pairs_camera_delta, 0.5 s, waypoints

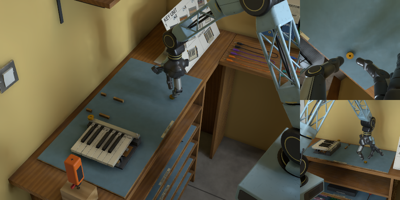R 103 -48 1792, -1 74 67, -30 -64 70, 33, tips 0 -29 175, 30 125 157, 0 28 178, -30 124 157. Camera 1223, 0 -75 -67

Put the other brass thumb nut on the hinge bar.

position x=-1 y=+24 z=+22 rotation rx=-0.3 ry=+0.2 rz=-0.2 thumb thumb_x=+0 thumb_y=+0 thumb_z=+0 index index_x=+0 index_y=+0 index_z=+0 middle middle_x=+0 middle_y=+1 middle_z=+0 ring ring_x=+0 ring_y=-1 ring_z=+1
